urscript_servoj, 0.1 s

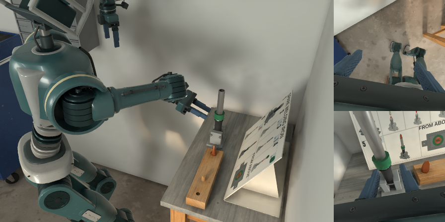R joints 85 0 -121 73 -138 105 -46, 570 -117 152, 58 -72 -37, -78 -63 -1, 43. L joints -13 124 39 122 -50 89 -132, 320 267 396, 0 0 -100, 0 -100 0, 110. Torso joints 385. Base. Camera -70 -976 894, 38 73 -57, 88 -48 -1
servoj([1.4828, -0.0059, -2.1088, 1.2790, -2.4076, 1.8357, -0.8029]) # right
rq_move(156) # right
servoj([-0.2321, 2.1667, 0.6812, 2.1345, -0.8788, 1.5564, -2.3070]) # left
rq_move(0) # left
set_torso([0.385])
set_base([0.000, 0.000, 0.0000])

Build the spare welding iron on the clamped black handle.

servoj([1.5105, 0.1033, -2.0321, 1.4262, -2.3392, 1.8000, -0.7934]) # right
rq_move(159) # right
set_base([0.000, 0.000, 0.0003])
